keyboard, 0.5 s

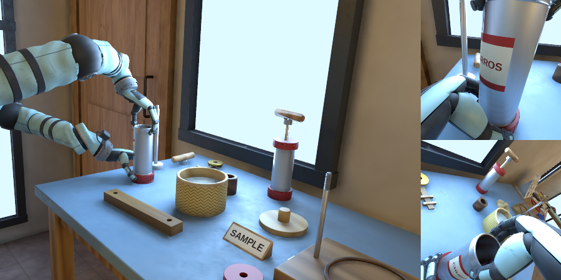R -178 229 1007, 0 100 0, 89 0 -45, 49, tips 14 8 104, 18 70 105, 3 70 105. L -182 367 1008, 69 64 -34, -44 0 -90, 61, tips 12 -3 105, 17 -77 105, 3 -78 105. Base. Camera 387, 2 24 97, 100 -7 0

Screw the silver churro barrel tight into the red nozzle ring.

R> a1 q8 z7 thumb -2 -28 4 index 1 20 3 middle 0 12 1 L> x15 thumb 1 0 0
